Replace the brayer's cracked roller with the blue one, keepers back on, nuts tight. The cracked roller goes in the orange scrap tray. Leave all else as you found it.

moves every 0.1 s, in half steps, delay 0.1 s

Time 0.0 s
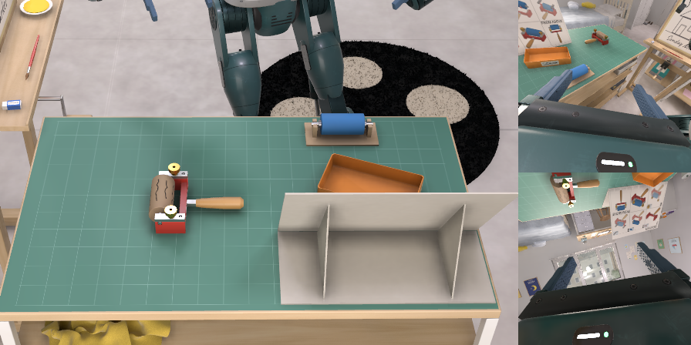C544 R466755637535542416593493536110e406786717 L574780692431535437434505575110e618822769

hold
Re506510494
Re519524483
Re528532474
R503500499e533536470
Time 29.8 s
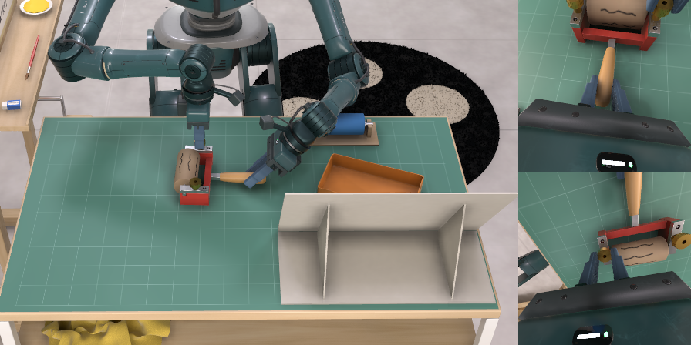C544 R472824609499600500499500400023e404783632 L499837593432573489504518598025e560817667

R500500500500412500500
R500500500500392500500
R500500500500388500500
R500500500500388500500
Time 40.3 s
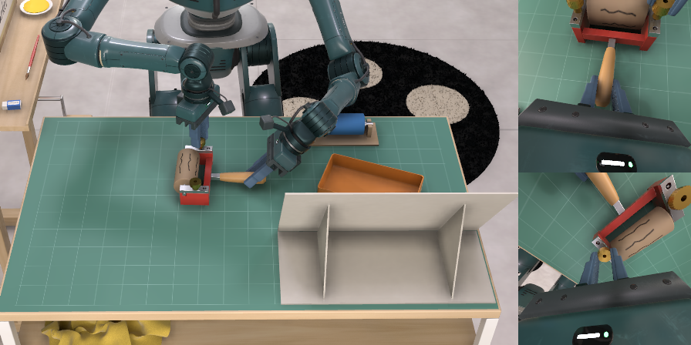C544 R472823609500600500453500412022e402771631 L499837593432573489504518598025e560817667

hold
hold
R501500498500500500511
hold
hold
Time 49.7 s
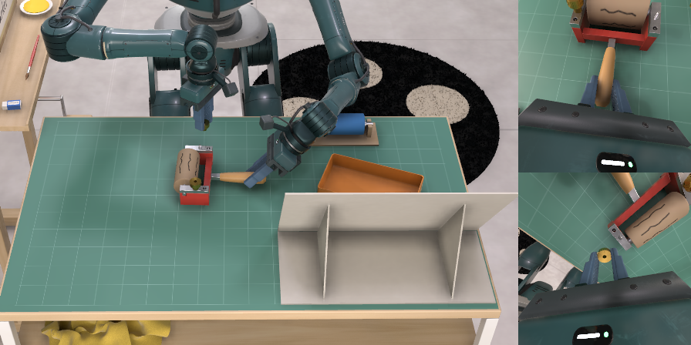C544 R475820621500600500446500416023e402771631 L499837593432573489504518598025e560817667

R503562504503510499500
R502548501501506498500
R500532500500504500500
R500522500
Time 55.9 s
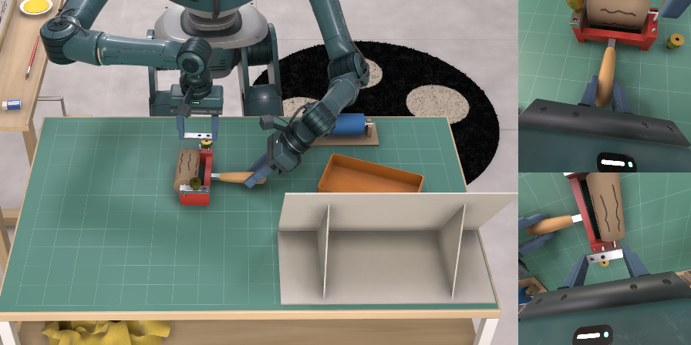C544 R472820609500600500400500505061e401771631 L499837593432573489504518598025e560817667

R517498539
R526496560
R533498573
R536508579
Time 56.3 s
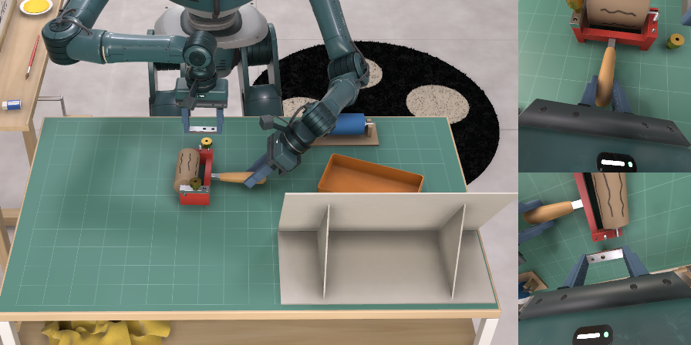C544 R476819618500600499400500505061e404771631 L499837593432573489504518598025e560817667

R532524575
R521548548
R509568521
R503566506
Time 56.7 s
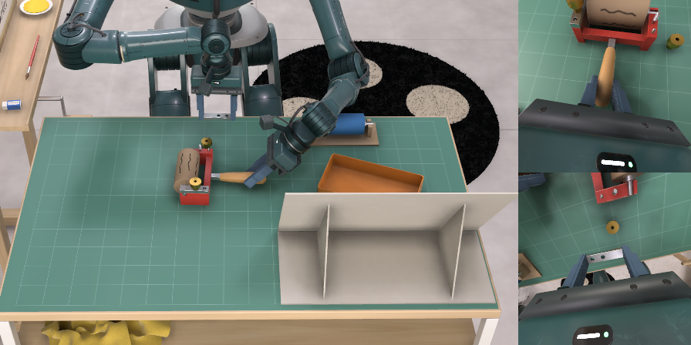C544 R482827631500600500400500505061e408776630 L499837593432573489504518598025e560817667

R502550501501500498500
R501532498
R498522499
R500516500
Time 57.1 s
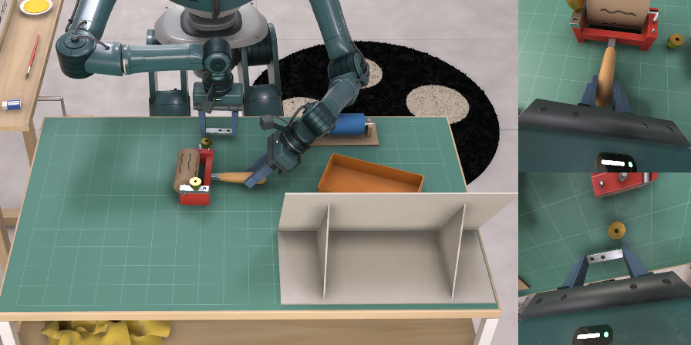C544 R482837631501600500400500505061e408781631 L499837593432573489504518598025e560817667

R500510500
hold
R500502500500500500513
hold
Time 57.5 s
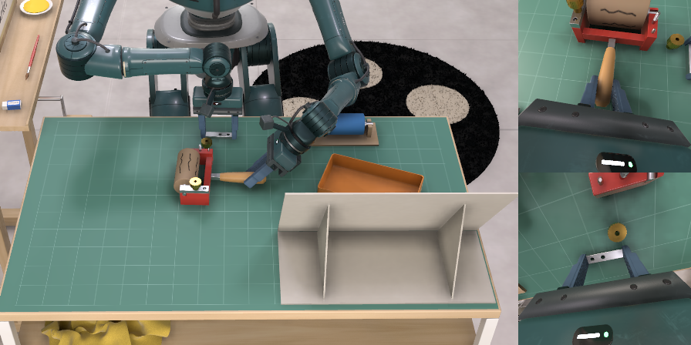C544 R482838631501600500400500505061e408781631 L499837593432573489504518598025e560817667

hold
hold
hold
hold
R500476500500508500500
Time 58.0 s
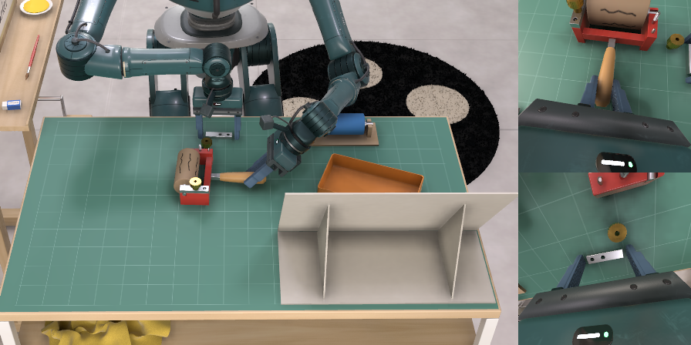C544 R482839631501600500400501505074e408782631 L499837593432573489504518598025e560817667

R500448500500516500500
R501422498500522500500
R500412496500528500460
R496420475500532500460
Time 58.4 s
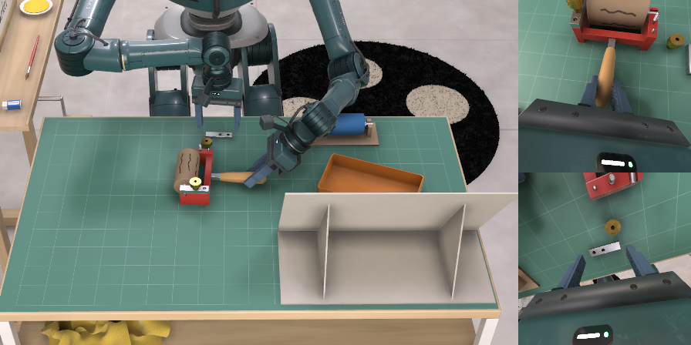C544 R482826631501600500402501517074e408775630 L499837593432573489504518598025e560817667

R490442449500534500461
R486470422500534500500
R483488406500534500500
R481498398499532502500
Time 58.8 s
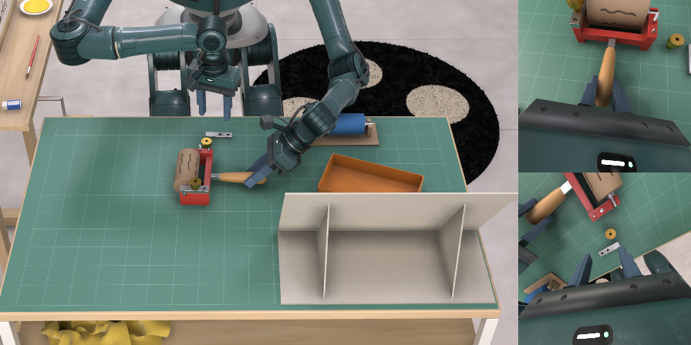C544 R480816621501600500408501539044e407770630 L499837593432573489504518598025e560817667

R482500396499532502500
R483500399500532500500
R483500399500532500500
R484500402500530500500
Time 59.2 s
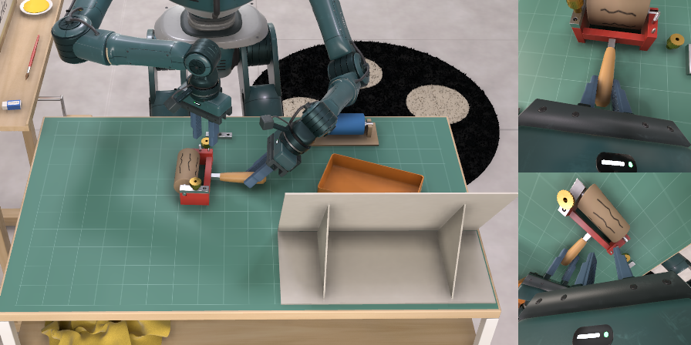C544 R475815596500600501422500562032e410769629 L499837593432573489504518598025e560817667

R485500407498528499500
R488500427497522501500
R491502450497524501500
R497502473497554501500
